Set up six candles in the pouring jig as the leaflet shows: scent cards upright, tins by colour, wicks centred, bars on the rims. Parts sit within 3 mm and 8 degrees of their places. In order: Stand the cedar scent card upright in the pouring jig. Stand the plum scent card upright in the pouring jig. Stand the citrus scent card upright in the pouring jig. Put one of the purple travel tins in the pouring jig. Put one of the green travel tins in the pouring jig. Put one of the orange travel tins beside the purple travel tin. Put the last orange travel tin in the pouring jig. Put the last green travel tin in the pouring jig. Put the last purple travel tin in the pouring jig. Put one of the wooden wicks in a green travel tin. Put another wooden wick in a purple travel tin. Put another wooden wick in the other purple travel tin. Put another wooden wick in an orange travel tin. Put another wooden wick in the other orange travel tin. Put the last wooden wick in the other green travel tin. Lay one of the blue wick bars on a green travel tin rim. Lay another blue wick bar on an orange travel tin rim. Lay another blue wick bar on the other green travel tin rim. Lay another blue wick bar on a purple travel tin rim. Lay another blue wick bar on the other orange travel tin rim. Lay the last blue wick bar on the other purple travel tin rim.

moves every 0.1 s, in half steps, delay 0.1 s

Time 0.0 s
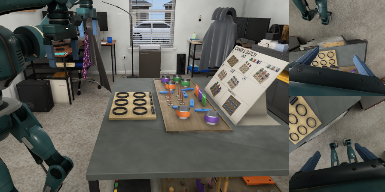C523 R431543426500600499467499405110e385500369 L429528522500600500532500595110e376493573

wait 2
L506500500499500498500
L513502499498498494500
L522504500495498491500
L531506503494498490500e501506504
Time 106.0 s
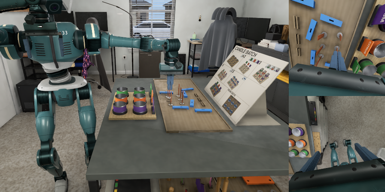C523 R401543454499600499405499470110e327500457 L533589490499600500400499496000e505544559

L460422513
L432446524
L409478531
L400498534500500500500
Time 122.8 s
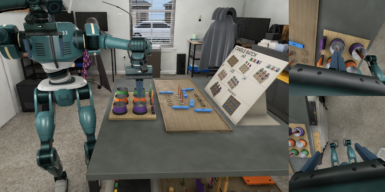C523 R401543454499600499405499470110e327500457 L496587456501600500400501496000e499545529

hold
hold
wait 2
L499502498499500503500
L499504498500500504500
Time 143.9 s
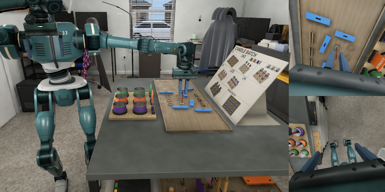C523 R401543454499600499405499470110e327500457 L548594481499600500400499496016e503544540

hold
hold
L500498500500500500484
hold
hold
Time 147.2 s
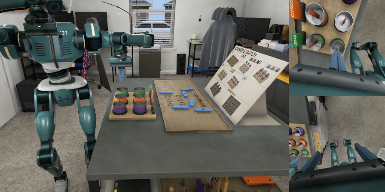C523 R401543454499600500405499470110e327500457 L472586503501600501400501496000e505540568

hold
L500500500
hold
hold
L499502498
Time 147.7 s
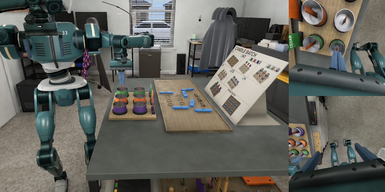C523 R401543454499600499405499470110e327500457 L472588503500600500400500496000e505540569

L499504498
L499506498
L499508498501498502500
L500510500
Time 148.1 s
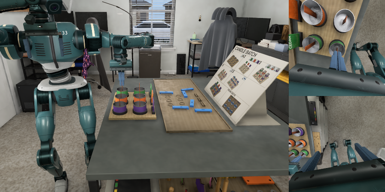C523 R401543454499600499405499470110e327500457 L472589502500600500400500496000e505541569

L500510500500500500500
L500510500
L498510501
L500508500
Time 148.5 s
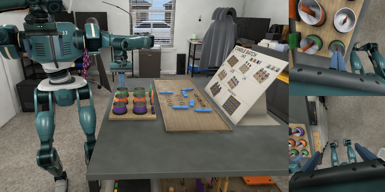C523 R401543454499600499405499470110e327500457 L472592502500600500400500495000e505541569

hold
hold
L500500500
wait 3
L500500500500500500513
hold
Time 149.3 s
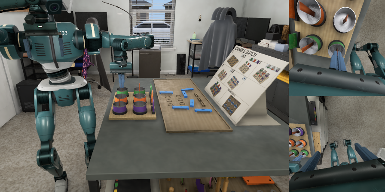C523 R401543454499600499405499470110e327500457 L472592502500600500400500495000e505541569

hold
hold
L500496500
L500484500
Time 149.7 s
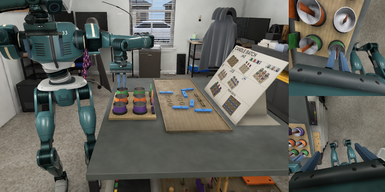C523 R401543454499600499405499470110e327500457 L472592502500600500400500495013e505541569

L504466500
L515446501
L536442503500500500514
L569460506
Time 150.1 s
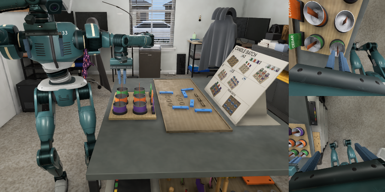C523 R401543454499600499405499470110e327500457 L473585502500600500400500495013e505540569

L597482508
L609496512
L609502512502502499500
L611506511
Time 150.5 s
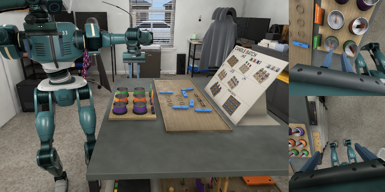C523 R401543454499600499405499470110e327500457 L491580504499600500400499495027e504537577

L611506509
L612506508499502498500
L611506509
L611506509
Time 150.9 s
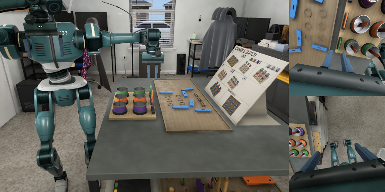C523 R401543454499600499405499470110e327500457 L515580506499600500400499497027e503537579

L611506509
L611506509
L608510508501502497500
L604522507
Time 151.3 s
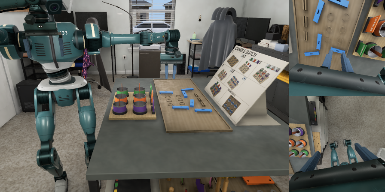C523 R401543454499600499405499470110e327500457 L538582509499600500400499497027e504538574

L586542506
L553566503
L523574500
L508560499e501504497
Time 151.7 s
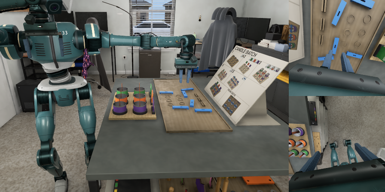C523 R401543454499600499405499470110e327500457 L556590510499600500400499498027e505542565

L501538497
L500516500
hold
hold
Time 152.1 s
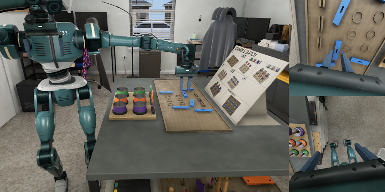C523 R401543454499600499405499470110e327500457 L557599510500600500400500498027e505543565

hold
hold
L499514498499500503500
L500526500
L500528500
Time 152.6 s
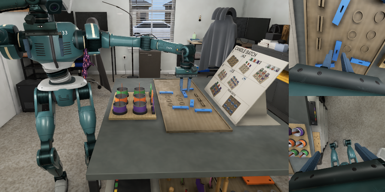C523 R401543454499600499405499470110e327500457 L557601510499600499400499498027e505543565

L500522500
L500512500
L500504500
hold
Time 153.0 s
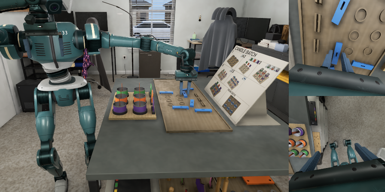C523 R401543454499600499405499470110e327500457 L557605510499600499400499498027e505544564

L500500500500500500481
hold
hold
hold
hold
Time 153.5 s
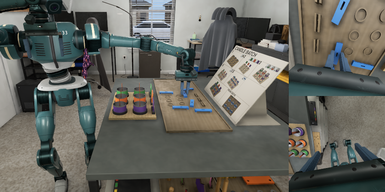C523 R401543454499600499405499470110e327500457 L557605510499600499400499498017e505544564

hold
L500486500
L500468500
L500442500
L497422499
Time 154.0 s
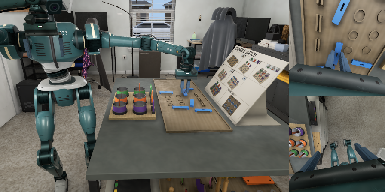C523 R401543454499600499405499470110e327500457 L557602510499600499400499498017e505544564

L480412497
L457414495
L427436494
L400466491501498502500
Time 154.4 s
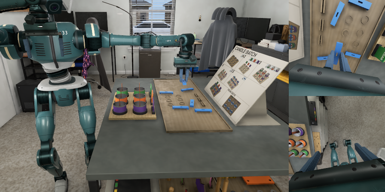C523 R401543454499600500405499470110e327500457 L552584510499600499400499498017e505540567

L388486492
L384490489
L384492489499500503500
L386492488
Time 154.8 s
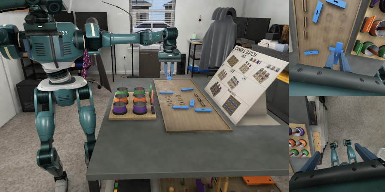C523 R401543454499600500405499470110e327500457 L530579508500600500400500497017e504537576

L386492488
L384490489500500500500
L384490489
L384490489
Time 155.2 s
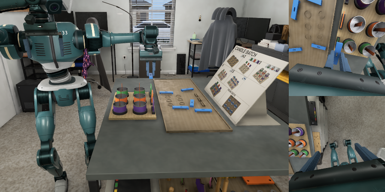C523 R401543454499600500405499470110e327500457 L506576505501600499400501497017e503536579

L384490489499498503500
L389496489
L404518490
L426540492
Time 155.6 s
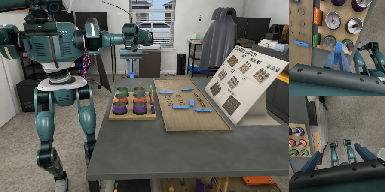C523 R401543454499600499405499470110e327500457 L482575503501600499400501496017e504538572

L457546495e504506483
L482540498e499500498
L496522501
hold
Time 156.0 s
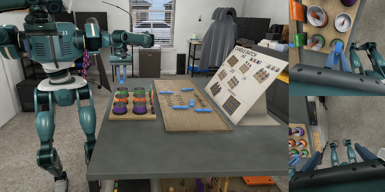C523 R401543454499600499405499470110e327500457 L472583502500600499400500496017e505540568

hold
L501500497
hold
L500500500
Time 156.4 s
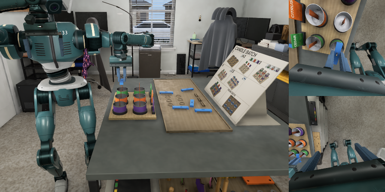C523 R401543454499600499405499470110e327500457 L472584502500600499400500496017e505540569

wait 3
L499502498
L497506499503498501500
L497508499
L500510500
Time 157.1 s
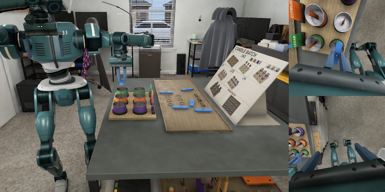C523 R401543454499600499405499470110e327500457 L472585502500600500400500496017e505540568

L500510500
L500510500
L500510500
L500510500
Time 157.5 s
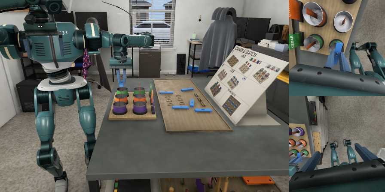C523 R401543454499600499405499470110e327500457 L471587502500600500400500495017e505541568

L501510502
L501510502
L500510500
L500510500
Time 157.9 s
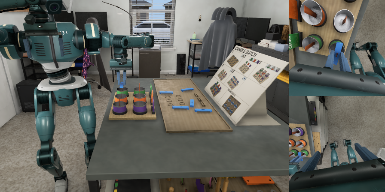C523 R401543454499600499405499470110e327500457 L472589502500600500400500495017e505541569

L500510500
L500510500
L500510500
L500510500
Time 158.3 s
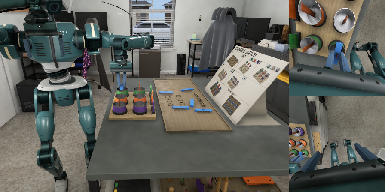C523 R401543454499600499405499470110e327500457 L472591502500600500400500495017e505541569

L500510500
L500510500
L500510500
L500510500
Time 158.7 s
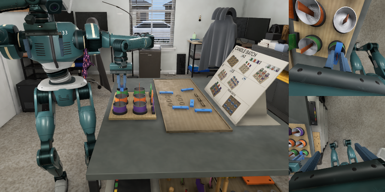C523 R401543454499600499405499470110e327500457 L472593502500600500400500495017e505541569

hold
L500502500
L500500500
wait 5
L500500500500500500510
L500500500500500500506
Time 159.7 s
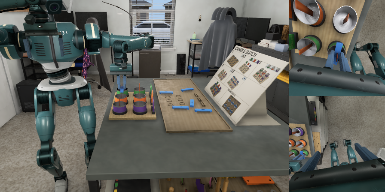C523 R401543454499600499405499470110e327500457 L472594502500600500400500495017e505542569

hold
hold
L500492500
L500480500
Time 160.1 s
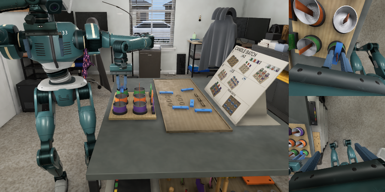C523 R401543454499600499405499470110e327500457 L472594502500600500400500495023e505542569

L503458501
L510436503
L533436509500500500540
L567452519500496500540
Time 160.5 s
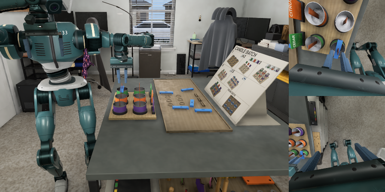C523 R401543454499600500405499470110e327500457 L473584503500600500400500495023e505540569

L594474526500492500540
L604492531500490500540
L608502531500490500540
L608506529502488499533
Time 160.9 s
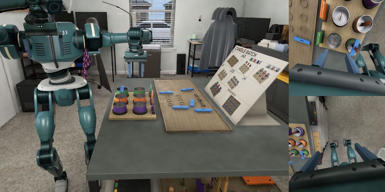C523 R401543454499600500405499470110e327500457 L493579508499600500401499490059e503536580

L610506530502488499500
L608506531499488498500
L608506531499488498500
L610506530499488498500
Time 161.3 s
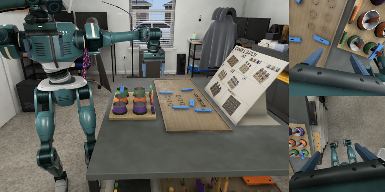C523 R401543454499600499405499470110e327500457 L516580515499600500402499481088e500533587

L610506530501488497500
L608506529501490497500
L607504527502490499500
L607504527501488497500
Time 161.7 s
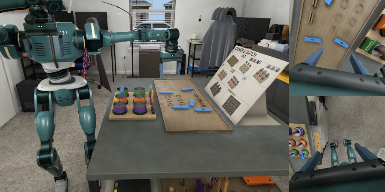C523 R401543454499600499405499470110e327500457 L539581521499600500404499473088e501533586

L604514526499490498500
L600530526499492498500
L576550520
L542572509501498497500
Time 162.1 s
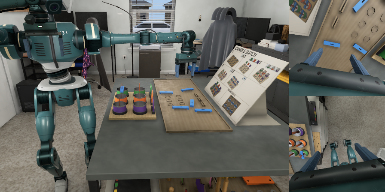C523 R401543454499600499405499470110e327500457 L561585528499600499406499466088e504538577

L516574502
L504558499
L499534498
L497514499
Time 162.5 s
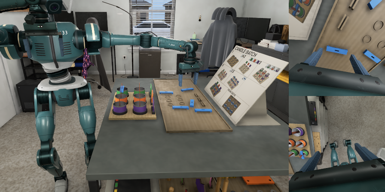C523 R401543454499600499405499470110e327500457 L564599529500600500406500466088e504541573

hold
L500500500
hold
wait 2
L500514500501498502500
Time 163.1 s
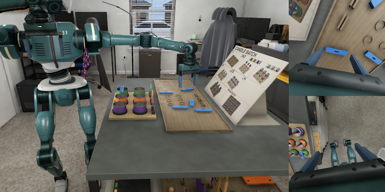C523 R401543454499600499405499470110e327500457 L564600528500600500406500466088e504541573

L502528499500498504500
L502530499499498503500
L500524500
hold
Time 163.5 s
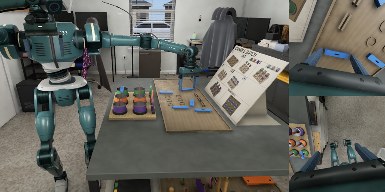C523 R401543454499600500405499470110e327500457 L564605528499600499407499465088e504542572

L500504500
hold
L500500500500500500477
hold
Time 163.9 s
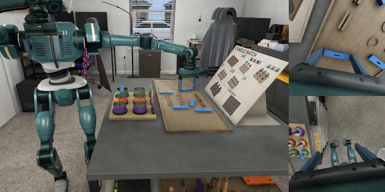C523 R401543454499600499405499470110e327500457 L564606528499600499407499465087e504542572

L500500500
hold
hold
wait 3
L500486500
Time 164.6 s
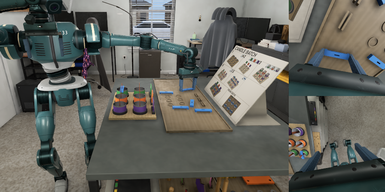C523 R401543454499600499405499470110e327500457 L564606528499600499407499464075e504542572

L500468500
L500446500
L499428498
L489412494
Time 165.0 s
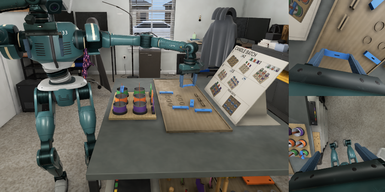C523 R401543454499600499405499470110e327500457 L564597528499600499406499465075e504541573

L470410484500496500500
L444436470500482500500
L417466457500468500500
L406486450501460502500
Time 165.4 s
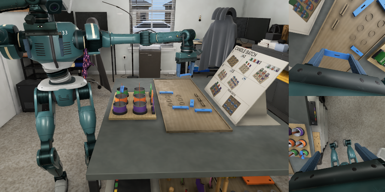C523 R401543454499600499405499470110e327500457 L556582523500600499410499457075e504538575

L400492446501456502500
L402494446499456503500
L400494446498458501500
L401494448498458501500
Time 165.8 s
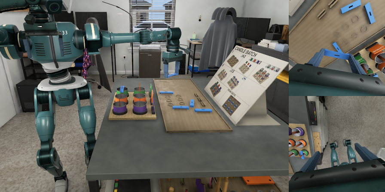C523 R401543454499600500405499470110e327500457 L535579512500600499428500431075e503536579

L401494448501458502500
L402494446501458502500
L402494446498458501500
L403492447498458501500
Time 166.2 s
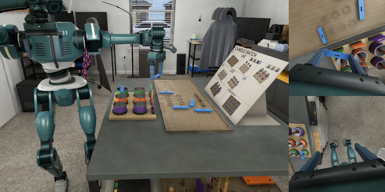C523 R401543454499600499405499470110e327500457 L514578501500600500452500412075e504538575

L403492447501458502500e508518443
L403492447501458502500
L403492447500458500500
L403494447500456500500
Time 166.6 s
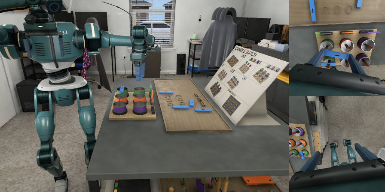C523 R401543454499600499405499470110e327499457 L493576490500600500481500402075e505542563

L405498449500460500500e493514421
L422520459500474500500e492506439
L442542471e495506464
L468548484e495516482
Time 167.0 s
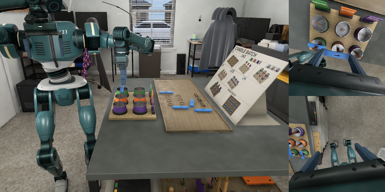C523 R401543454499600499405499470110e327499457 L475579480501600500504500400075e504545546

L489538494e499512498
L499522498e500508504
Le499506503
hold
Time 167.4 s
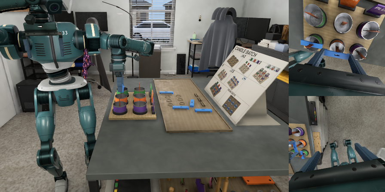C523 R401543454499600499405499470110e327500457 L473585479500600500505500400075e504548544

hold
hold
hold
L500500500498500501500
L499504498499500503500
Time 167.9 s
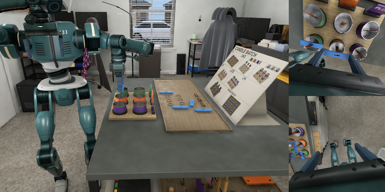C523 R401543454499600500405499470110e327499457 L473585479500600500505500400075e503548544

L499508498499498503500
L499508498
L500510500
L500510500
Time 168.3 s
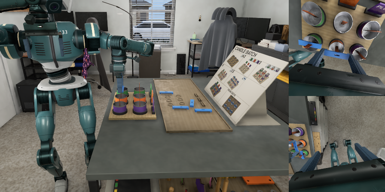C523 R401543454499600499405499470110e327499457 L473587478499600499505499400075e503548545

L500510500
L500510500
L500510500
L500510500
